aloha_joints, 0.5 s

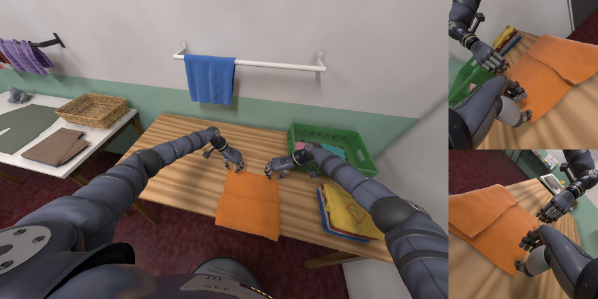R joints 58 25 -74 52 107 -68 -88, 573 -130 63, -2 4 -100, -16 99 4, 28, tips 15 25 124, 21 68 125, 4 69 125, -12 69 122, -28 71 109. L joints 57 21 -71 53 102 -66 -83, 572 85 62, -1 -3 -100, 16 99 -3, 28, tips 15 -25 124, 21 -69 125, 4 -69 126, -12 -69 122, -27 -70 109. Torso joints 784. Base. Head 14 48. Camera 127 19 714, 65 16 -74, 24 -97 0
[0.991, 0.367, -1.238, 0.918, 1.777, -1.159, -1.445, 0.30, 0.015, -0.025, 0.124, 0.021, -0.069, 0.125, 0.004, -0.069, 0.126, -0.012, -0.069, 0.122, -0.027, -0.070, 0.109, 1.016, 0.443, -1.285, 0.904, 1.874, -1.184, -1.528, 0.30, 0.015, 0.025, 0.124, 0.021, 0.068, 0.125, 0.004, 0.069, 0.125, -0.012, 0.069, 0.122, -0.028, 0.071, 0.109, 0.784, 0.000, 0.000, 0.000, 0.243, 0.839]

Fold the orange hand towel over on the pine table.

[0.965, 0.365, -1.220, 0.906, 1.747, -1.046, -1.337, 0.30, 0.015, -0.025, 0.125, 0.021, -0.069, 0.125, 0.004, -0.068, 0.126, -0.013, -0.069, 0.122, -0.027, -0.071, 0.109, 0.990, 0.437, -1.265, 0.882, 1.853, -1.077, -1.428, 0.30, 0.015, 0.024, 0.125, 0.021, 0.069, 0.125, 0.004, 0.068, 0.125, -0.012, 0.069, 0.122, -0.028, 0.071, 0.109, 0.784, 0.000, 0.000, 0.000, 0.240, 0.839]
